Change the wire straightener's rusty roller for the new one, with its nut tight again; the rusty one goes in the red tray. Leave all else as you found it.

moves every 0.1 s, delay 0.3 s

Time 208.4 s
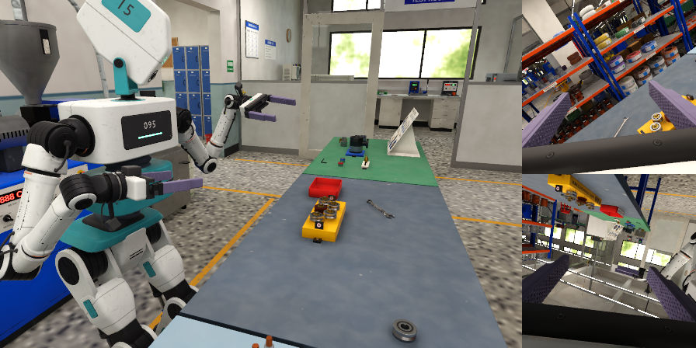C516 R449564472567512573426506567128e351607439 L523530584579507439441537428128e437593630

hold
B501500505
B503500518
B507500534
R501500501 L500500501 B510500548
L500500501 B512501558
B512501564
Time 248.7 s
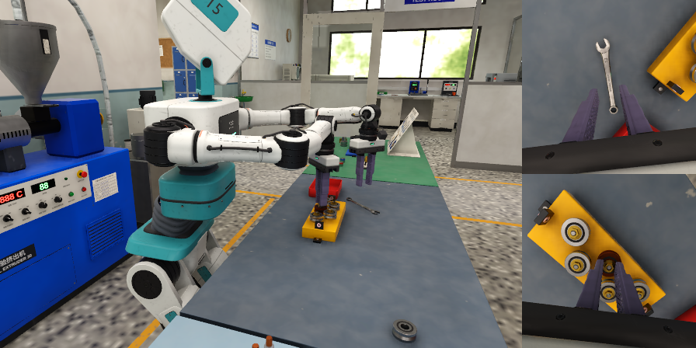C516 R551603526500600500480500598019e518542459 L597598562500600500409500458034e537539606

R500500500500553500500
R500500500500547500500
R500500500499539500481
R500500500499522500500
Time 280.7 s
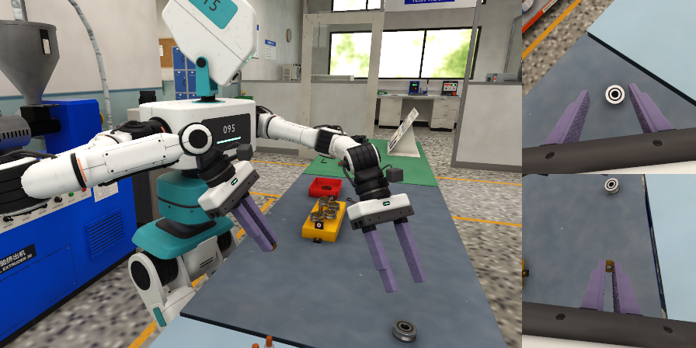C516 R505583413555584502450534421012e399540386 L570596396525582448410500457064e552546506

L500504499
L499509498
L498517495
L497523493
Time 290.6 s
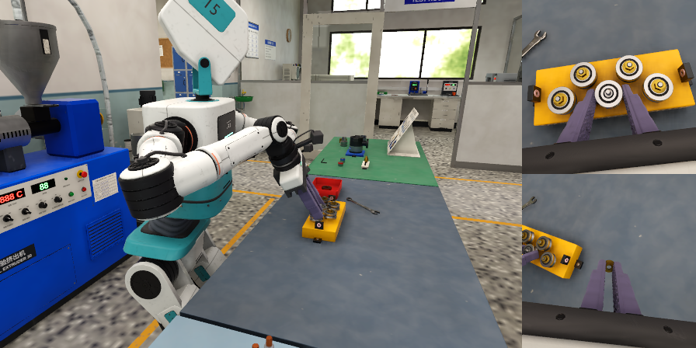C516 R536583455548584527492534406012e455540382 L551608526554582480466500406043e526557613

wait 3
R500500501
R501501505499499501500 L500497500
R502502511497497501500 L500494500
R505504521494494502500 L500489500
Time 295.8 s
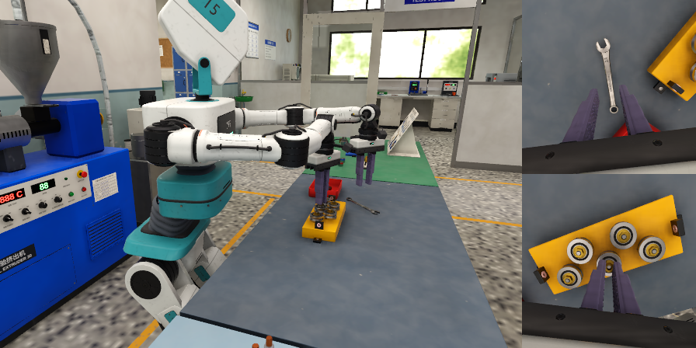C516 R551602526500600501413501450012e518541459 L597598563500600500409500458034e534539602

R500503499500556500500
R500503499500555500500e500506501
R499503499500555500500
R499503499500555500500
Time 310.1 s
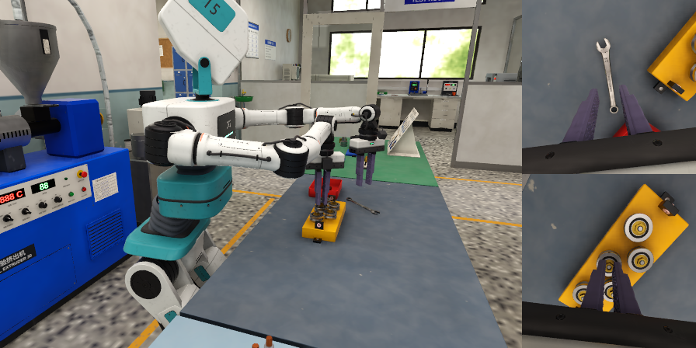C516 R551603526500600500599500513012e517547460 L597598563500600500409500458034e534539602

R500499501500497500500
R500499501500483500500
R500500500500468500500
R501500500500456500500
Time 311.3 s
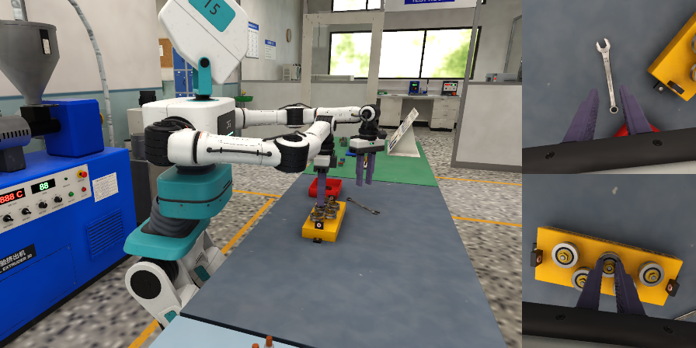C516 R551603526500600499505501600019e518543459 L597598563500600500409500458034e534539602

R500500500500445500500
R500500500500445500500
R500500500500445500500
R500500500500446501500
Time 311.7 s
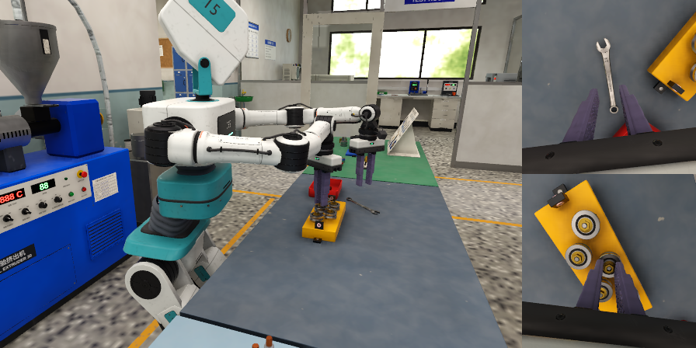C516 R551603526501600500436501577019e518543459 L597598563500600500409500458034e534539602

R500500500500446501500
R500501500500445500500
R500501500500445500500
R500500500500445500500
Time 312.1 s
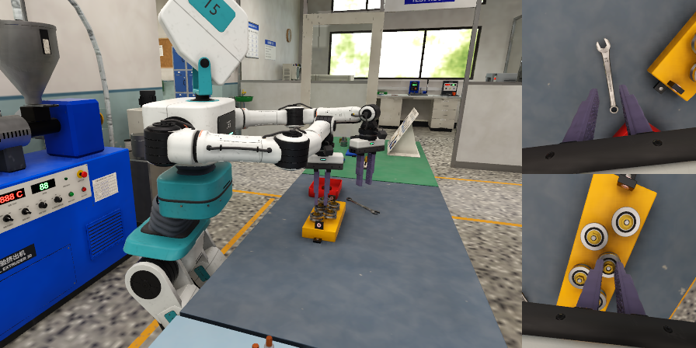C516 R551603526500600500400500493019e518541459 L597598563500600500409500458034e534539602

R500500500500445500500
R500500500500446500500
R500500500500446501500
R500500500500445501500
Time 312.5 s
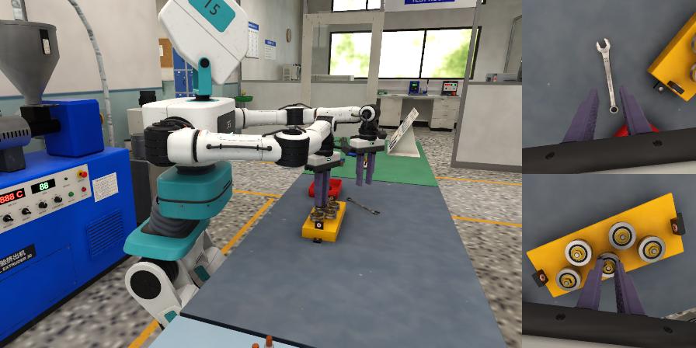C516 R551604526500600500439500421019e518540458 L597598563500600500409500458034e534539602

R500500500500446500500
R500500500500453500500
R500500500500462500481
R500500500500478500500
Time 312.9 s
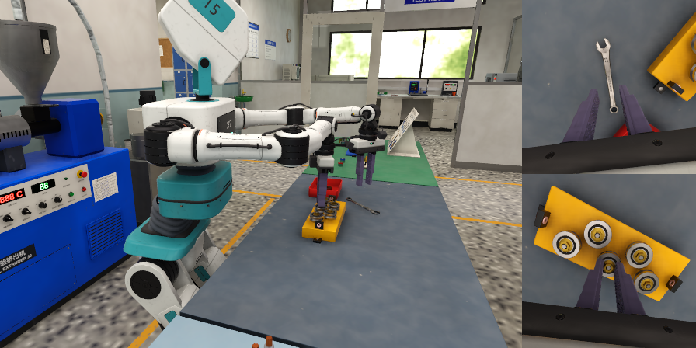C516 R551604526499600500508500400019e518540459 L597598563500600500409500458034e534539602

R500500500500493500500
R500500500500499500500
hold
hold
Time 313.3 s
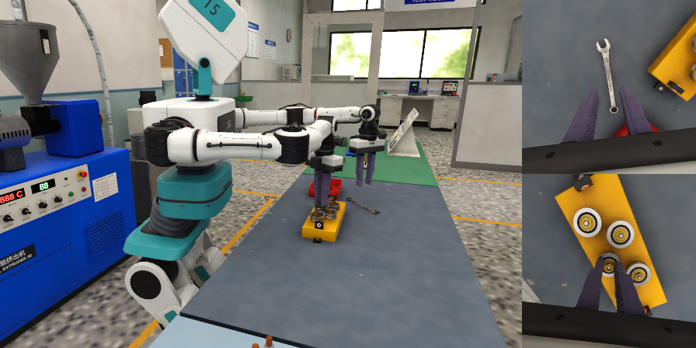C516 R551603526499600500560500420017e518539459 L597598563500600500409500458034e534539602

R500500500500517500500e500503500
R500500500500534500500
R500500500500545500500
R500500500500551500500
R500500500500554500500
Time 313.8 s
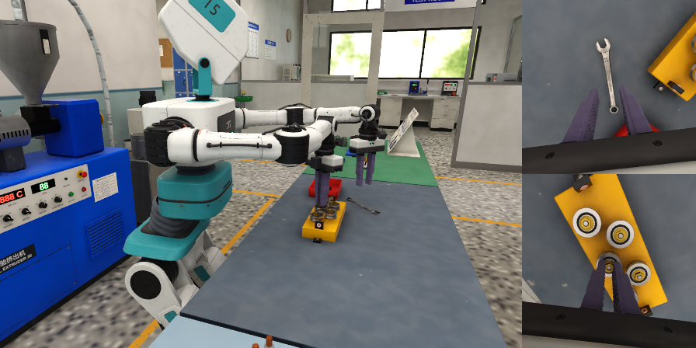C516 R551603526499600500552500415012e518540459 L597598563500600500409500458034e534539602

R500500499500555500500
R500500499500555500500e500504499
R500500499499555500500
R500500499499555500500
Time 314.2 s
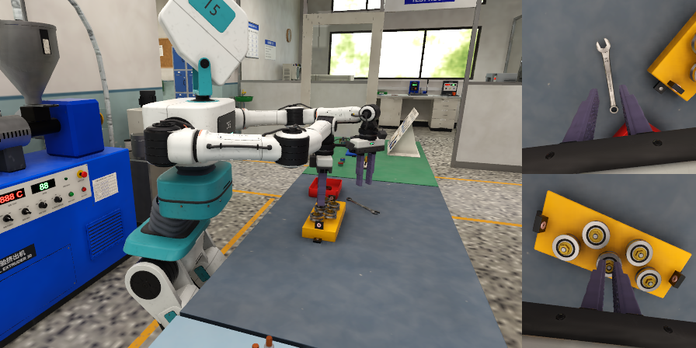C516 R551604526500600501469501405012e518540458 L597598563500600500409500458034e534539602

R500500499500554500500
R500500499500554500500
R500500499500555500500
R500500498500555500500
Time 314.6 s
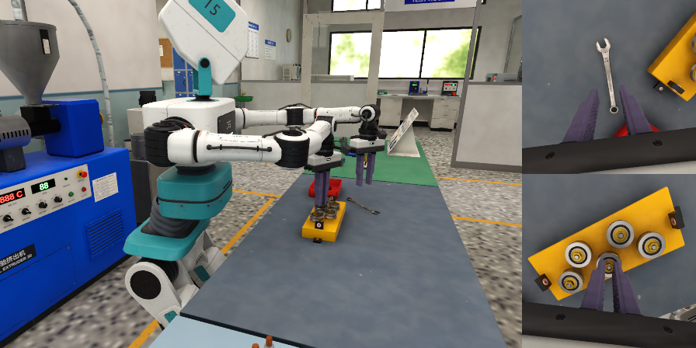C516 R551604526500600501413500451012e518541458 L597598563500600500409500458034e534539602

R500500498500555501500e500505501
R499500498499555501500
R499500499499555500500
R499500499499555500500
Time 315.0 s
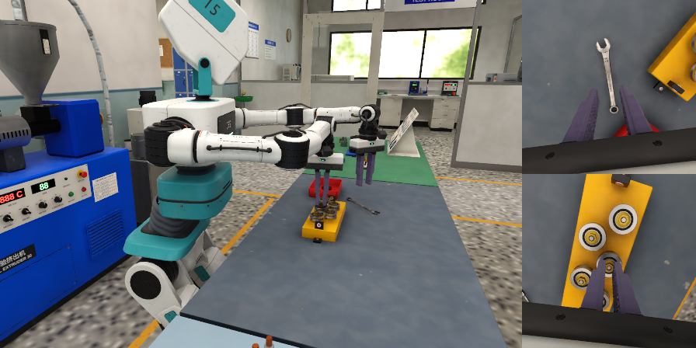C516 R551604526501600501409500542012e518543458 L597598563500600500409500458034e534539602

R499500499499554500500
R499500499500554500500
R499500499500555501500
R499500499500555501500e499507501
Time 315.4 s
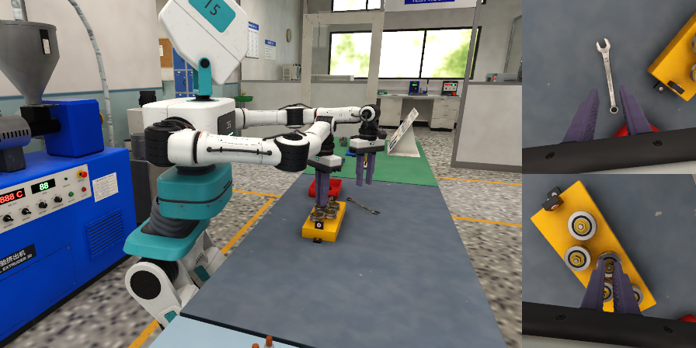C516 R551604526501600500461500592012e518543459 L597598563500600500409500458034e534539602

R499500499500555500500
R499500499499555500500
R499500500500553501500
R499500500500547501500
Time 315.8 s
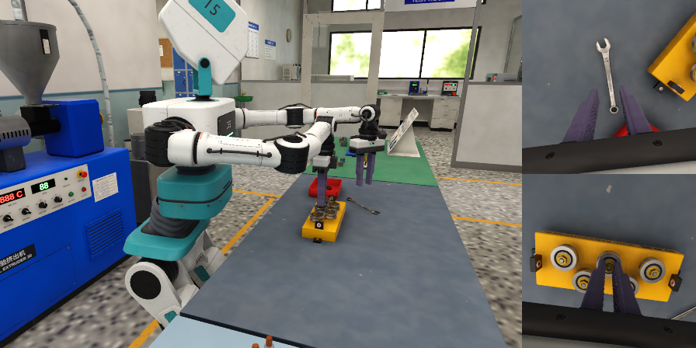C516 R551604526501600500552500585012e517546459 L597598563500600500409500458034e534539602

R499500500500539500510
R499500500500523500507
hold
hold
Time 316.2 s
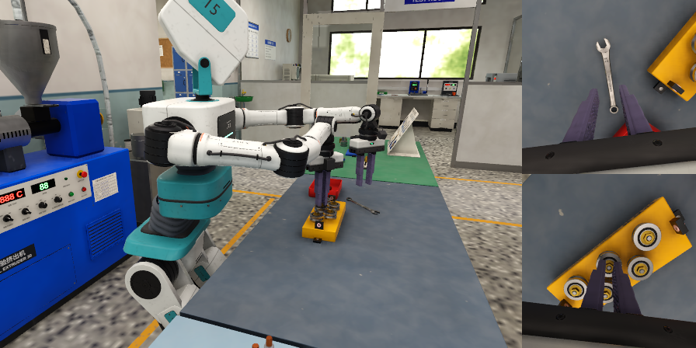C516 R551604526500600500595500532012e517547460 L597598562500600500409500458034e534539602

R500500500500497500500
R500500500500483500500
R501500500500468500500
R501500500500456500500
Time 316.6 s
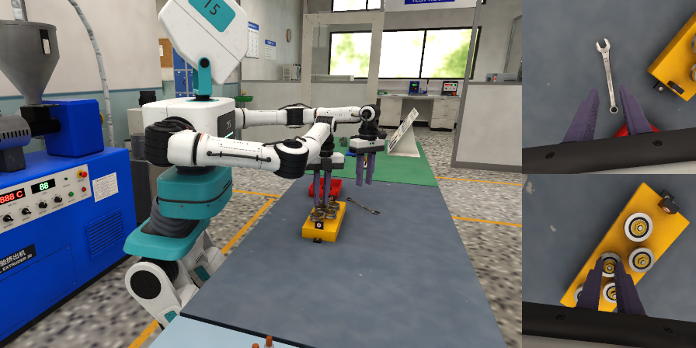C516 R551604526500600500599500512019e517547460 L597598563500600500409500458034e534539602

R500500500500449500500
R500500500500446500500
R500500500500445500500
R500500500500445500500
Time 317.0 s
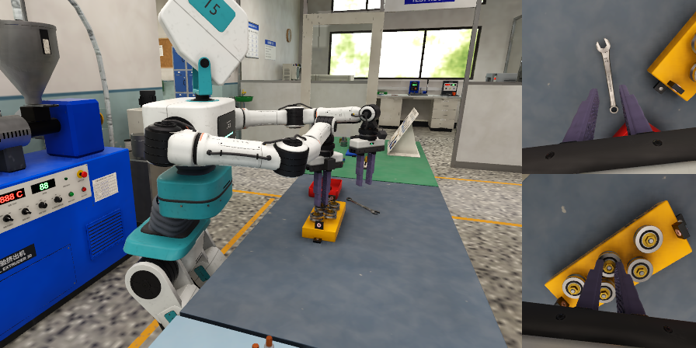C516 R551604526500600500578500562019e517546459 L597598563500600500409500458034e534539602

R500500500500445500500
R500500500500446500500
R500500500500446500500
R500500500500445500500e500502500
